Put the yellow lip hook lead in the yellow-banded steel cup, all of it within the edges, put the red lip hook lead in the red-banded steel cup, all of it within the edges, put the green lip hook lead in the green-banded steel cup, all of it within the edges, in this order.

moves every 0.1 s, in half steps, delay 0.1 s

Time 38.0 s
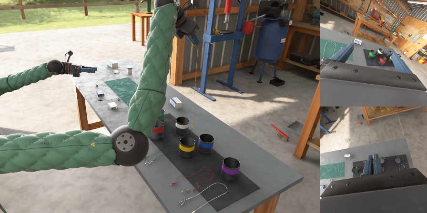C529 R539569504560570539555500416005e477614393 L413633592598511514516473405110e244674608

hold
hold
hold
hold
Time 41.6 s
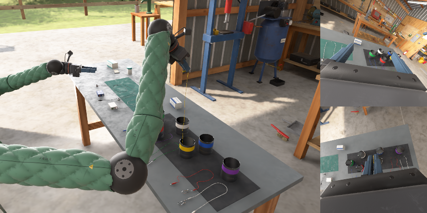C529 R531596499554577535554500416005e477628381 L412633592598511514516473405110e243674608

R548516534
R548510530
R537506524500500500500
R517502511
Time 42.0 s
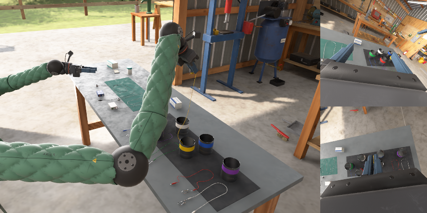C529 R541600505553578534554500416005e477628388 L413633592598511514516473405110e244674608

R500502500
R494502494
R494504494
R492504494 L500498498
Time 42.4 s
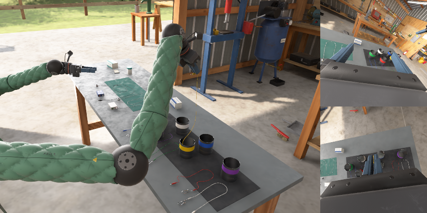C529 R542601506553578534554500416005e477628389 L412633592598510514516473405110e243673608

R490504495500500502500
R488504493
R486504491
R483502487 L496496498
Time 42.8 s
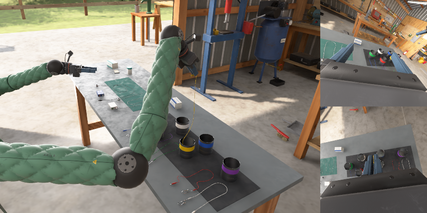C529 R540603505552578534554500416005e477629387 L413633592598511514516473405110e244674608

R481502487498500500500
R488500491
hold
hold
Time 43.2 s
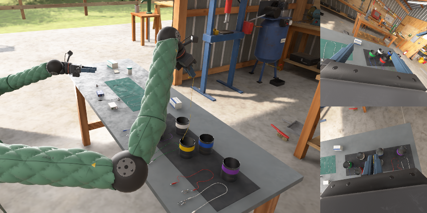C529 R538603503552579533554500416005e477630385 L412633592598511514516473405110e243673608

hold
hold
R496494498
hold
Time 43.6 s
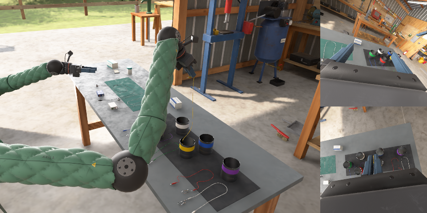C529 R538603503552579533554500416005e477630385 L413633592598511514516473405110e243673608

hold
hold
hold
hold
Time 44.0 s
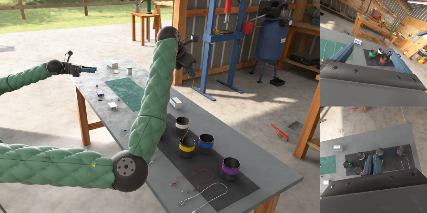C529 R538603503552579533554500416005e477630385 L412633592598511514516473405110e243673608

hold
hold
hold
hold
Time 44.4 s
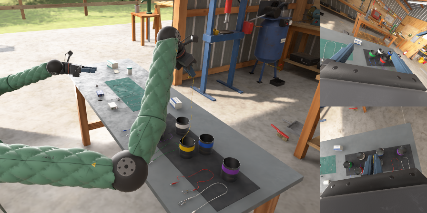C529 R538603503552579533554500416005e477630385 L412633592598511514516473405110e243673608

hold
R498496498
hold
hold
